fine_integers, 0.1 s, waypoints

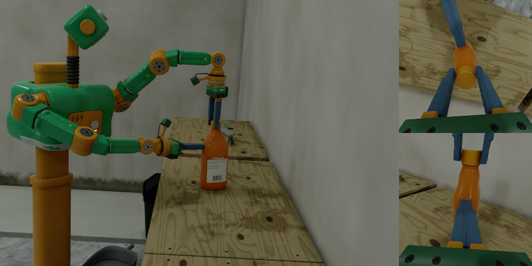R 354 332 999, 20 97 -10, 98 -20 0, 0. L 365 379 1081, 0 0 -100, -92 38 0, 38. Camera 1542 -921 1446, -67 70 -22, 71 70 6
35356,33195,99946,-14401,-11775,-13012,0,36478,37894,108134,17457,-26098,-49,3834

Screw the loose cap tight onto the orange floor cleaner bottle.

35574,33400,99893,-14468,-11704,-13114,0,36480,37876,107843,17379,-25900,-23,3340
